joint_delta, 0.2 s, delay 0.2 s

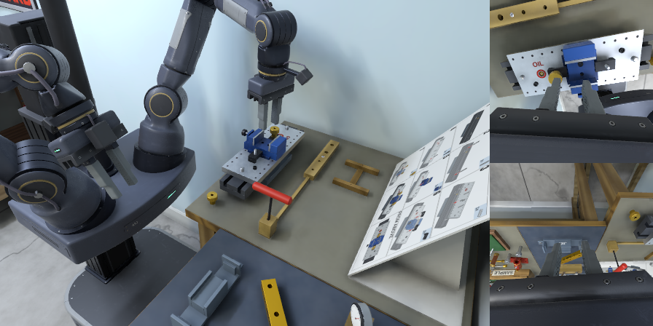R joints -57 -22 -15 126 -40 68 44, 315 -172 160, 49 5 -87, -11 99 0, 30. L joints 29 12 49 98 -28 83 10, 400 213 134, 0 0 -100, -27 -96 0, 33. Torso joints 406. Base. Camera 729 -432 547, -42 68 -60, 84 54 2

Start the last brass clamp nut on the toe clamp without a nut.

L333562496512483504998502 B500500500
